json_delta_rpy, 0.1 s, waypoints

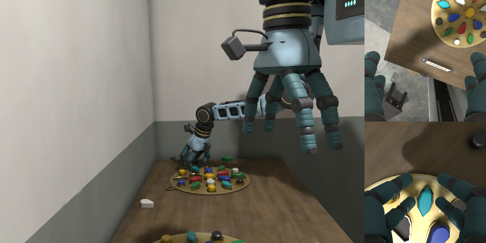R 292 -588 32, 14 -40 -91, -94 -33 0, 31, tips 19 -23 131, 19 23 131, -19 22 130, -19 -22 130. L 431 137 289, 0 0 -100, 0 -100 0, 112, tips 19 66 131, 19 -66 131, -19 -66 131, -19 66 131. Base. Camera 702 488 374, -33 -93 -15, -94 33 -4

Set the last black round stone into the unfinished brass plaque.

{"right": {"position": {"x": 0.1, "y": 0.0, "z": 0.5}, "rotation": {"roll": 0.0, "pitch": 0.0, "yaw": 0.5}, "thumb": {"thumb_x": 0.0, "thumb_y": -0.1, "thumb_z": 0.0}, "index": {"index_x": 0.0, "index_y": 0.1, "index_z": -0.1}, "middle": {"middle_x": 0.0, "middle_y": 1.1, "middle_z": 0.6}, "ring": {"ring_x": 0.0, "ring_y": -1.2, "ring_z": 0.5}}, "left": {"position": {"x": -0.1, "y": -0.6, "z": 0.1}, "rotation": {"roll": 0.0, "pitch": -0.1, "yaw": 0.0}}, "base": {"forward": -0.2, "left": -0.2, "turn_left": 0.0}}
